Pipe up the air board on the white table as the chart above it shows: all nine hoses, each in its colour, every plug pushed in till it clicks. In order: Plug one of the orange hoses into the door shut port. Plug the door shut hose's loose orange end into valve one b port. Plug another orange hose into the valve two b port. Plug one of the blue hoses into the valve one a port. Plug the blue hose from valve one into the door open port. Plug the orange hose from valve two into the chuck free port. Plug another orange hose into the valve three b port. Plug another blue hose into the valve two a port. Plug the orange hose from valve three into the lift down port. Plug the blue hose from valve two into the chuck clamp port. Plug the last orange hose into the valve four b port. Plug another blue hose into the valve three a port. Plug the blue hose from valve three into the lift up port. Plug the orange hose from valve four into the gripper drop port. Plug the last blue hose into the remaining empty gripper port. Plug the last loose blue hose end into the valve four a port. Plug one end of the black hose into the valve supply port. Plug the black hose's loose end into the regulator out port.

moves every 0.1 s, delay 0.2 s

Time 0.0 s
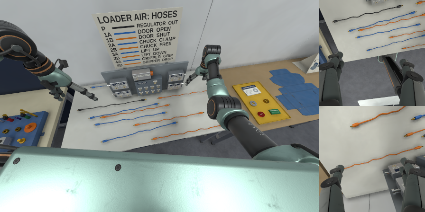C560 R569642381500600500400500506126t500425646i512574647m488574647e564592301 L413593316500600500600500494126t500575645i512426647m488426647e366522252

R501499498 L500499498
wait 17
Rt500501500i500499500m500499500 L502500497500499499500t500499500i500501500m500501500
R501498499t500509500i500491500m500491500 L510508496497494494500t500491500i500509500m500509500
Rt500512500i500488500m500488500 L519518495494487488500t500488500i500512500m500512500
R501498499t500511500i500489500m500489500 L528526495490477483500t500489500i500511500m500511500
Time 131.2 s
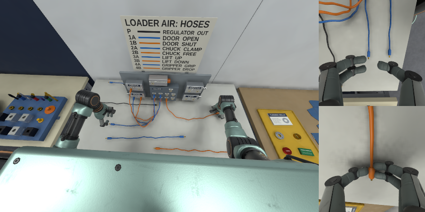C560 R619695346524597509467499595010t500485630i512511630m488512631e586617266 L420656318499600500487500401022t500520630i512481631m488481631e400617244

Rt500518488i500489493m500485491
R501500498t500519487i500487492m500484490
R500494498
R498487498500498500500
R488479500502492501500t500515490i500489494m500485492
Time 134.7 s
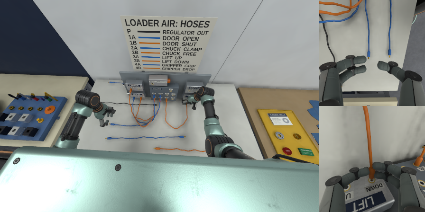C560 R555682363472592526404471501006t500487630i512509630m488512632e565620269 L420656318499600500487500401022t500520630i512481631m488481631e400617243

R501498507t500517489i500487493m500484491
R501498509t500518487i500486491m500482489
R501497509t500519487i500485491
R501496509501501500500
R501496511
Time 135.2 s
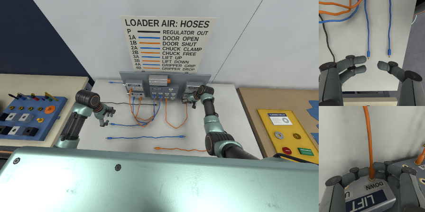C560 R555682366472593525404471501006t500487629i512509630m488512632e565619272 L420656318499600501487500401022t500520630i512481631m488481631e400617244

R501496513
R502495515
R502496514
R502495513
hold
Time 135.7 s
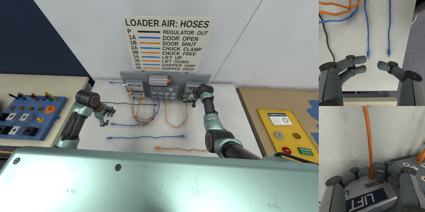C560 R555682368472593525404471502006t500487629i512509630m488512632e565618275 L420656319499600501487501401022t500520630i512481631m488481631e400617245

hold
hold
R501495510t500517488i500487492m500483490 L500501502
R501495507t500508494i500496496m500492494 L500502502
R501495505t500497499i500506499m500503498 L500503503
R501495504t500493501i500509500m500507499 L499503502
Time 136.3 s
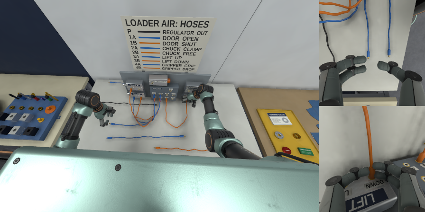C560 R555682368472593525404471502006t500487630i512509630m488512632e565618276 L420656319499600501487501401022t500520630i512481631m488481631e400617245

Rt500492501i500510501m500508500 L498504502500500501500
R500498498t500494501 L497505500500500502500
R501493496t500498500i500503501m500507502 L497506500501500503500
R503488492m500505501 L496507501501500503500
R506483486500503499500i500499500m500502500 L496509502500500503500
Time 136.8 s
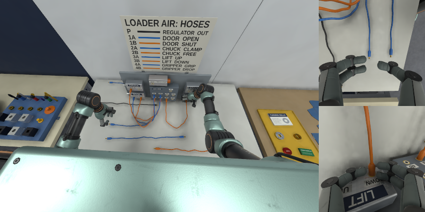C560 R555681368472592526404471502021t500480630i512519630m488517630e565618273 L419659319498600500487500401022t500520630i512481631m488481631e401617243

R509480479500507499500m500499500 L496510503500500504500
R512482468499516497500m500498500 L495512503501500505500
R514486459499525495500m500498500 L495513503501500506500
R513491454499530494500 L494513503501500506500
R514493453498531494500 L494513503501501505500
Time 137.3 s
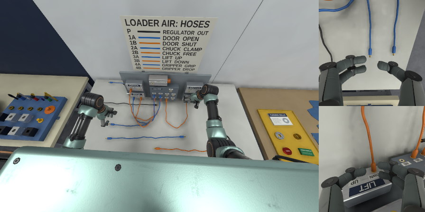C560 R559673359478593529405473513023t500480630i512519631m488520631e566623263 L417664321491600501487500401022t500520630i512481631m488481631e406620243

R514494454497532495500 L494513504501500505500
R514494455497531495500 L495512504501500505500
R515494455496532495500 L496510504501500505500
R516494454495532495500 L496510502501501504500
R515493455494531496500 L497508501501500504500
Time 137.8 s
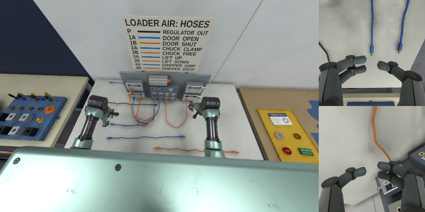C560 R566669337504595531423483562022t500480630i512519631m488519631e560628240 L414671323482598502487500401022t500520630i512481631m488481631e413623244

R516493454494532497500 L497508501
R516494455494531497500 L498506501500500502500
R516495456494529498500 L499505501500500502500
R515495460495525499500 L500504500
R514495465496520499500 L500503499
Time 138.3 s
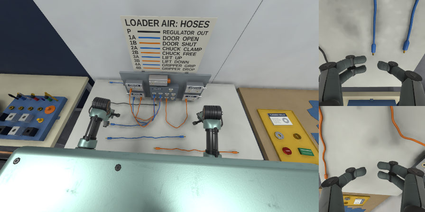C560 R575666313523596514469494595022t500480630i512519631m488519631e555628227 L412676325477597503486499401022t500520630i512481631m488481631e416624244

R510496475497511500500 L500502498
R506497484498505500500 L500501499
R503499493
hold
R500499499
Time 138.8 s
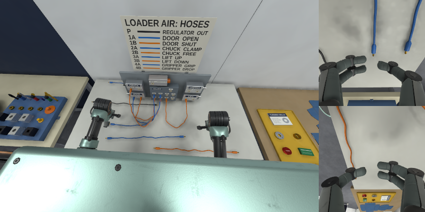C560 R580664297526596501497500600022t500480630i512519631m488519631e562627220 L411678325476597503486499401022t500520630i512481631m488481631e417625244

R500499499
L500500499
L500503498
L500509497
L501517496
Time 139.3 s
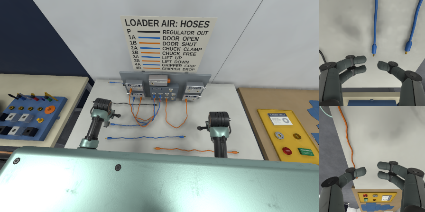C560 R581664297526596500498500600022t500480630i512519631m488519631e562627219 L411678325476597503486500401022t500520630i512481631m488481631e418625244

L501524495501499500500
L501525496
L500524497
L500519499
L501516499
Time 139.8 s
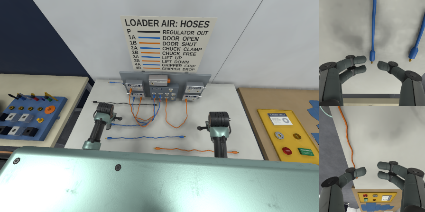C560 R581664297526596500497500600022t500480630i512519631m488519631e562627219 L411688323476597503487500401022t500520630i512481631m488481631e420626242

L501510499
L500505499
hold
L500501499
hold
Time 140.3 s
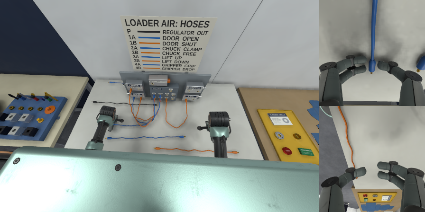C560 R581664297526596500497500600022t500480630i512519631m488519631e562627219 L411695323476597504487500401022t500520630i512481630m488481631e422626243

hold
Lt500496499i500503501m500504500
Lt500495499i500504501m500505500
Lm500505500
Lt500497500i500504501m500505500
Lt500497500i500504501m500505500
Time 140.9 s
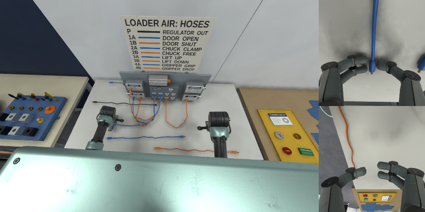C560 R581664297526596500497500600022t500480630i512519631m488519631e562627219 L411695324476597504487501401015t500517629i512485629m488484631e422626243

Lm500505500
Lt500502500i500504501m500499500
Lt500498498i500501500m500503498
Lt500490494i500506497m500509495
Lt500483489i500510494m500514492
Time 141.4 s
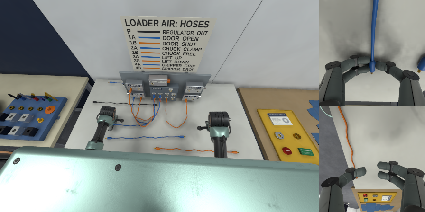C560 R581664297526596500497500600022t500480630i512519631m488519631e562627219 L411695324476597504487501401010t500516630i512489630m488488631e422626243

L499499498t500481488i500513492m500516491
L499494498i500514492
L500486499500501500500t500483489i500513493m500516491
L505473502502507500500t500486491i500511494m500514493
L510462505504514499500i500511494m500513493
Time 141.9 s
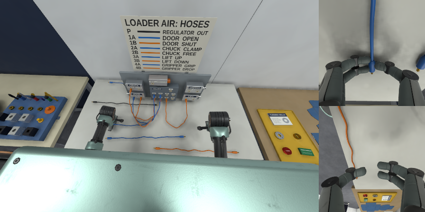C560 R581664297526596500497500600022t500480630i512519631m488519631e562627219 L411694323476597503487500401007t500513629i512489630m488488631e422626243

L519456510505522498500
L526453516506528497500t500485490i500512493m500515492
L532456521505529497500t500483489i500514492m500516491
L534458524504528497500t500481487i500515491m500518490
L536462526503527496500
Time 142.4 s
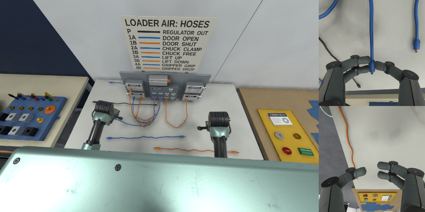C560 R581664297526596500497500600022t500480630i512519631m488519631e562627220 L420674329483597519454509411007t500513629i512489630m488488631e420626240

L538464528502527496500m500518489
L539467529502526497500i500516491
L540471529502526497500t500482488i500515492m500517490
L542476530502528497500t500482487i500515491
L542482531502529496500t500484490i500512493m500515492
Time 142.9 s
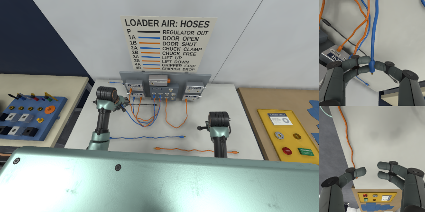C560 R581664297526596500497500600022t500480630i512519631m488519631e562627219 L440655344500596528419516443007t500513630i512490631m488489631e431627252

L539493529502531495500t500486491i500511493m500514492
L533503526502531494500
L523513521502527493500t500485490i500512493m500515492
L513518518501522493500t500483488i500514491m500516490
L506515514501514495500t500481486i500515490m500518489
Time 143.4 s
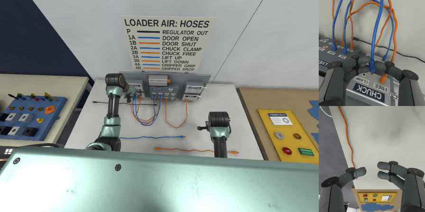C560 R581664297526596500497500600022t500480630i512519631m488519631e562627219 L460651359522594525403524492007t500513630i512490631m488489632e443624268

L502507511t500480486i500516490
L501501506t500482487i500515490m500517489
Lt500485490i500512493m500514492
hold
hold
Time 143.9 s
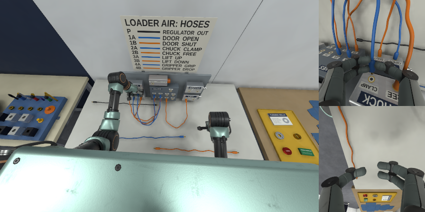C560 R581664296526596500497500600022t500480630i512519631m488519631e562627219 L463657365531593521405530509007t500513630i512490631m488489632e441621275

hold
hold
L500498500499501500500
L499497502499502501500
L499496504499502501500
L499496504499502500500
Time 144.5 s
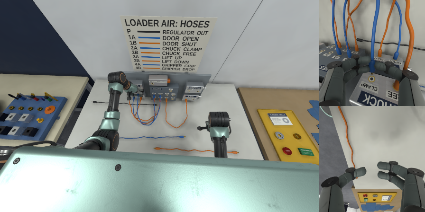C560 R581664296526596500497500600022t500480630i512519631m488519631e562627219 L463656365531593520405530509007t500513630i512490631m488489632e441621276

L500496504499502500500
L500498504
L500499505
L500499505
L500498505
